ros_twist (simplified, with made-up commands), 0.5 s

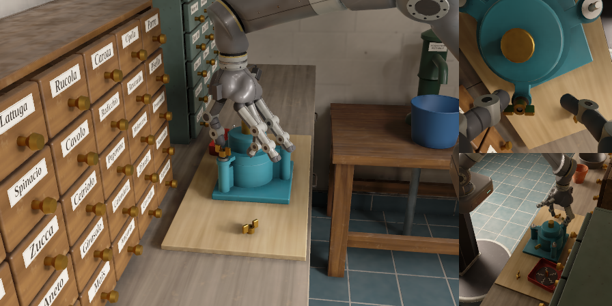R 633 25 987, -1 1 -100, -91 41 1, 65, tips 0 -45 175, 30 123 159, 0 43 177, -30 124 157. Camera 394 1028 1453, 22 -88 -43, -97 -24 -2

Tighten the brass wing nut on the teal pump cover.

twist: {linear: {x: -0.055, y: 0.083, z: -0.002}, angular: {x: 0.00, y: -0.02, z: 0.00}}
gripper: {position: 0.066}
thumb: {thumb_x: 0.000, thumb_y: 0.000, thumb_z: 0.000}
index: {index_x: 0.000, index_y: 0.000, index_z: 0.000}
middle: {middle_x: 0.000, middle_y: 0.002, middle_z: 0.002}
ring: {ring_x: 0.000, ring_y: 0.000, ring_z: 0.000}
